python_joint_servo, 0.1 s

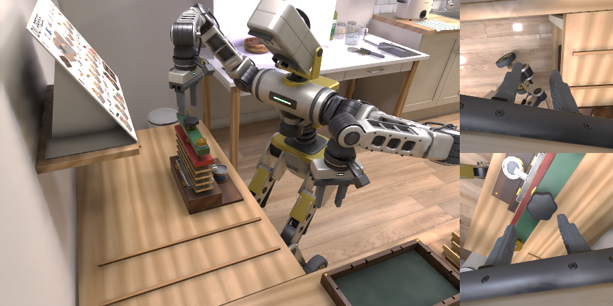R joints 145 19 -124 80 -39 92 114, 435 -108 1099, 0 0 -100, 93 36 0, 59. L joints 131 75 -112 112 -73 103 -92, 359 351 973, 0 0 -100, 77 -64 0, 41. Torso joints 301. Base. Camera 980 615 1539, -59 -58 -56, -71 70 2
right.servo_j([2.527, 0.335, -2.166, 1.398, -0.679, 1.603, 1.997])
right.gripper.move(0.059)
left.servo_j([2.294, 1.309, -1.954, 1.963, -1.279, 1.798, -1.611])
left.gripper.move(0.041)
torso.move(0.301)
base.move(0.000, 0.000, 0.000)

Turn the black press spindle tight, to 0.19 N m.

right.servo_j([2.545, 0.391, -2.158, 1.422, -0.699, 1.635, 1.925])
